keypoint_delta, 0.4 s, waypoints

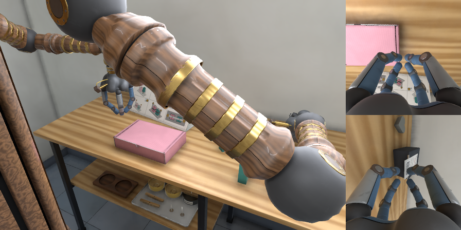R 498 531 831, 40 53 75, 80 -60 0, 34, tips 0 -27 179, 26 0 179, 0 27 179, -26 0 179. L -253 483 980, 1 100 2, -96 1 -27, 18, tips 0 19 179, 18 0 179, 0 -19 179, -19 0 179. Base. Camera 1425, -2 47 88, 100 4 0

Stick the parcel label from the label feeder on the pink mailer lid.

R517512533499500500499501500i500500500m500500500r500500500 L500500500t500500500i500500500m500500500r500500500 B500500500
